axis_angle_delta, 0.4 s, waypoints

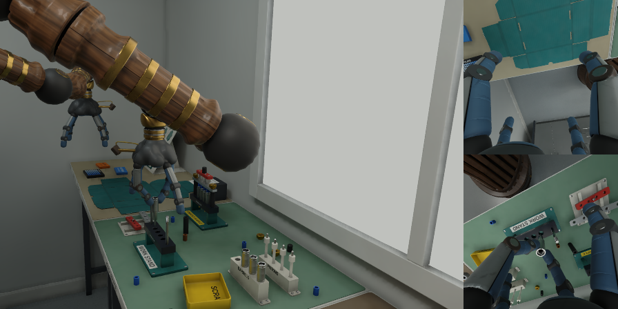R 563 -146 166, 0 0 -100, 97 -23 0, 13, tips 0 -16 178, 116 0 177, 0 17 178, -116 0 177. L 823 447 240, 0 0 -100, 0 -100 0, 195, tips 0 110 179, 110 0 179, 0 -110 179, -110 0 179. Camera -233 -817 520, 87 46 -20, 47 -88 4

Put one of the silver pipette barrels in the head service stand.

right position: 0.1 0.0 -1.1; gripper: 0.1; thumb: 0.0 1.2 -0.6; index: 0.0 0.0 0.0; middle: 0.0 -1.7 -1.0; ring: 0.0 0.0 0.0
left position: 0.0 0.0 0.0
